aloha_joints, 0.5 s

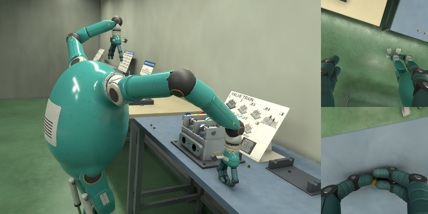R joints 22 109 -52 94 111 -52 -77, 281 -614 860, 0 0 -100, 36 93 0, 2, tips 0 -11 129, 12 6 130, -12 9 130. L joints 146 99 -107 95 -62 115 -65, 337 430 1255, 0 0 -100, 0 -100 0, 126, tips 0 75 145, 12 -74 147, -12 -74 147. Torso joints 484. Base. Camera -558 -1203 1400, 61 76 -24, 79 -61 7
[2.550, 1.734, -1.864, 1.650, -1.086, 2.003, -1.137, 1.00, 0.000, 0.075, 0.145, 0.012, -0.074, 0.147, -0.012, -0.074, 0.147, 0.377, 1.904, -0.912, 1.640, 1.931, -0.916, -1.342, 0.01, 0.000, -0.011, 0.129, 0.012, 0.006, 0.130, -0.012, 0.009, 0.130, 0.484, 0.000, 0.000, 0.000]

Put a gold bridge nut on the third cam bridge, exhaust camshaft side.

[2.562, 1.737, -1.864, 1.650, -1.086, 2.008, -1.135, 1.00, 0.000, 0.075, 0.145, 0.012, -0.074, 0.147, -0.012, -0.074, 0.147, 0.117, 1.963, -0.657, 1.641, 2.027, -0.894, -1.352, 0.00, 0.000, -0.010, 0.128, 0.012, 0.006, 0.130, -0.012, 0.008, 0.130, 0.483, 0.000, 0.000, 0.000]
